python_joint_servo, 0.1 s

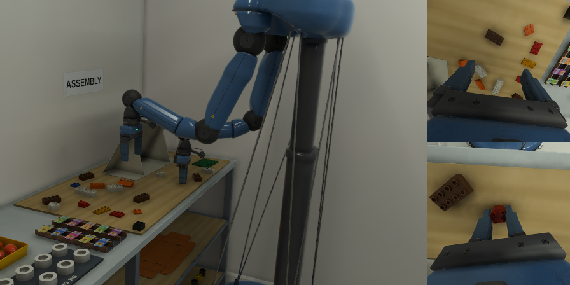R joints -29 5 80 0 -85 16, 412 -34 28, 0 0 -100, -22 98 0, 30. L joints 5 16 98 0 -114 -5, 518 257 205, 0 0 -100, 0 100 0, 94. Torso joints 831. Base. Camera -311 1696 690, 31 -92 -25, -94 -33 6
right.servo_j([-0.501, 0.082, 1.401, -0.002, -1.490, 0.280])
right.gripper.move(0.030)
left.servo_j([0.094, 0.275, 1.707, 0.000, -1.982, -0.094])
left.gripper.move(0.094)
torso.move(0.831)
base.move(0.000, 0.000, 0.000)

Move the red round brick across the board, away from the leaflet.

right.servo_j([-0.501, 0.083, 1.399, -0.002, -1.489, 0.279])
right.gripper.move(0.045)
